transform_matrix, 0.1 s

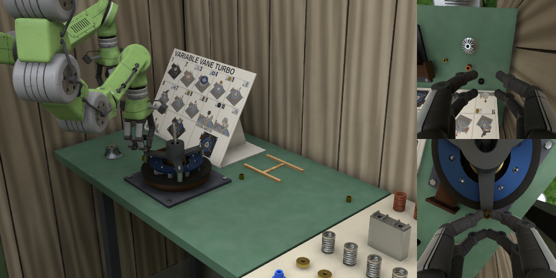R 417 41 99, 0 0 -100, -85 -52 0, 7, tips 19 -10 146, 18 12 146, -18 5 143, -18 -5 143. L 480 297 185, 0 0 -100, -2 100 0, 29, tips 19 23 147, 18 -22 147, -18 -23 146, -18 23 147. Base. Camera -370 -1286 773, 56 72 -40, 78 -62 -3
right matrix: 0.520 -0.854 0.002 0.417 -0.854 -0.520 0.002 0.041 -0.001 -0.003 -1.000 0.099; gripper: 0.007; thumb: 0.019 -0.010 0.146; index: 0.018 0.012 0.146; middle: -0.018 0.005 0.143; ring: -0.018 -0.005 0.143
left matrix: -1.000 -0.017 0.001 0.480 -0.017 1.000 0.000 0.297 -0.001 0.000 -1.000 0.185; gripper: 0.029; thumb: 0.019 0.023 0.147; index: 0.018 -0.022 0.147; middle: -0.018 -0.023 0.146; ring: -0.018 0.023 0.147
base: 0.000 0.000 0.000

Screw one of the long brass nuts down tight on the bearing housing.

right matrix: 0.050 -0.999 0.002 0.425 -0.999 -0.050 0.001 0.043 -0.001 -0.002 -1.000 0.100; gripper: 0.000; thumb: 0.019 0.011 0.135; index: 0.018 -0.018 0.129; middle: -0.018 -0.018 0.130; ring: -0.018 0.018 0.129
left matrix: -1.000 -0.017 0.001 0.480 -0.017 1.000 0.001 0.297 -0.001 0.001 -1.000 0.186; index: 0.018 -0.023 0.147; ring: -0.018 0.023 0.146
